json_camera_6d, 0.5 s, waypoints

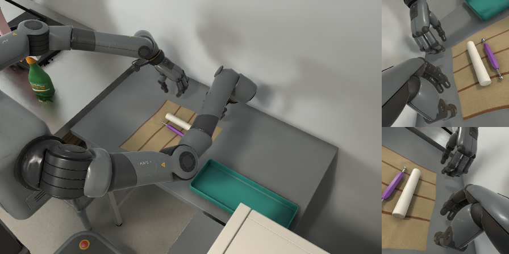R 88 -54 1405, 0 63 78, -58 -63 51, 34, tips 17 21 123, 26 72 125, 6 72 124, -15 73 121. L -69 -136 1468, 1 63 78, -95 -24 21, 33, tips 17 -22 124, 26 -72 125, 6 -72 125, -15 -72 121. Base. Camera 1131, 0 -62 -78
{"right": {"position": [0.088, -0.054, 1.405], "rotation": [-0.813, 0.454, -0.365, -0.582, -0.630, 0.514], "gripper": 0.034, "thumb": [0.017, 0.021, 0.123], "index": [0.026, 0.072, 0.125], "middle": [0.006, 0.072, 0.124], "ring": [-0.015, 0.073, 0.121]}, "left": {"position": [-0.069, -0.136, 1.468], "rotation": [-0.314, 0.742, -0.593, -0.949, -0.237, 0.206], "gripper": 0.033, "thumb": [0.017, -0.022, 0.124], "index": [0.026, -0.072, 0.125], "middle": [0.006, -0.072, 0.125], "ring": [-0.015, -0.072, 0.121]}, "base": [0.000, 0.000, 0.000]}

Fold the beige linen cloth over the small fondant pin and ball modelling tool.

{"right": {"position": [0.093, -0.054, 1.405], "rotation": [-0.753, 0.513, -0.412, -0.658, -0.583, 0.477], "gripper": 0.034, "thumb": [0.017, 0.021, 0.123], "index": [0.026, 0.071, 0.125], "middle": [0.006, 0.072, 0.124], "ring": [-0.015, 0.073, 0.121]}, "left": {"position": [-0.070, -0.136, 1.468], "rotation": [-0.314, 0.742, -0.593, -0.949, -0.237, 0.206], "gripper": 0.033, "thumb": [0.017, -0.022, 0.124], "index": [0.026, -0.072, 0.125], "middle": [0.006, -0.072, 0.125], "ring": [-0.015, -0.072, 0.121]}, "base": [0.000, 0.000, -0.001]}
